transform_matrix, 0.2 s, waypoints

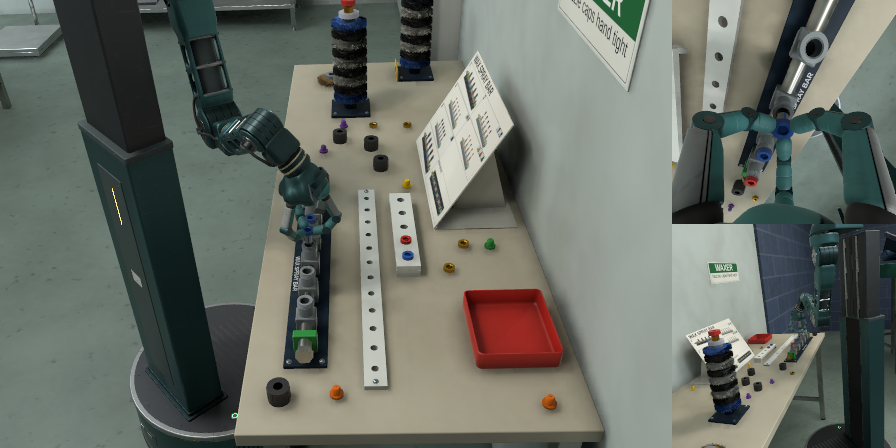R 48 -409 111, 0 0 -100, -65 76 0, 19, tips 0 -19 136, 15 9 135, -15 9 135. Base. Camera -594 -1270 895, 52 63 -58, 75 -66 -3
matrix: -0.757 -0.653 0.001 0.048 -0.653 0.757 -0.002 -0.409 0.001 -0.002 -1.000 0.111; gripper: 0.019; thumb: 0.000 -0.019 0.136; index: 0.015 0.009 0.135; middle: -0.015 0.009 0.135
base: 0.000 0.000 0.000

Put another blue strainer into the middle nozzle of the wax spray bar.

matrix: -0.757 -0.653 0.000 0.048 -0.653 0.757 -0.003 -0.409 0.001 -0.002 -1.000 0.105; gripper: 0.004; thumb: 0.000 -0.014 0.133; index: 0.009 0.003 0.130; middle: -0.009 0.004 0.130
